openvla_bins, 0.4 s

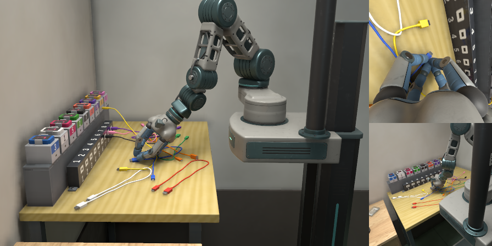R -153 102 1313, -69 72 11, -35 -46 82, 11, tips 0 -20 158, 6 0 159, 0 11 159, -8 0 157. Base. Camera 479, 0 -96 -27

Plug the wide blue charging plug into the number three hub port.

127 120 126 128 128 128 0 128 128 128 128 128 128 128 128 128 128 128 128 128 128 128
